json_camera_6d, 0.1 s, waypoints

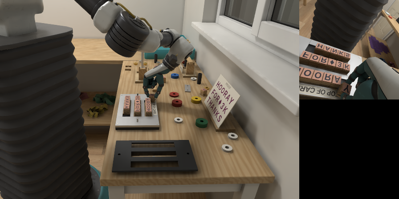R 10 -21 948, -6 94 33, -97 -14 21, 8, tips 15 30 124, 16 62 125, 6 44 70, -10 40 62, -21 40 55. Base. Camera 473, 2 -89 -46
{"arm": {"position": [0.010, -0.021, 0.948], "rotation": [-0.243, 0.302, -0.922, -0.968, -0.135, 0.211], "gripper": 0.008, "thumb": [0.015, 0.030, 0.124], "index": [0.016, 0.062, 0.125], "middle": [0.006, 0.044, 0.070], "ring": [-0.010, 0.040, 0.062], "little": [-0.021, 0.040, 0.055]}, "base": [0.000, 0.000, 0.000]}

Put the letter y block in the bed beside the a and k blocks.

{"arm": {"position": [0.011, -0.042, 0.936], "rotation": [-0.243, 0.302, -0.922, -0.968, -0.135, 0.211], "gripper": 0.000, "thumb": [0.017, 0.044, 0.120], "index": [0.017, 0.049, 0.121], "middle": [0.006, 0.044, 0.067], "ring": [-0.010, 0.040, 0.059], "little": [-0.021, 0.040, 0.053]}, "base": [0.000, 0.000, 0.000]}
